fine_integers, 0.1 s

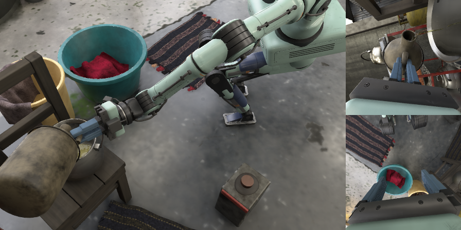R 372 -36 714, 0 0 -100, 0 100 0, 94. L 623 529 558, 84 53 4, -18 36 -91, 14. Camera 391 966 1218, -4 -60 -80, -100 5 1
37173,-3551,71392,5,-31413,3,9400,62269,52874,55799,-11755,10102,-4710,1376

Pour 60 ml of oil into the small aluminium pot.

37120,-3573,71403,5,-31417,0,9400,62205,52909,55969,-11658,10034,-4708,0
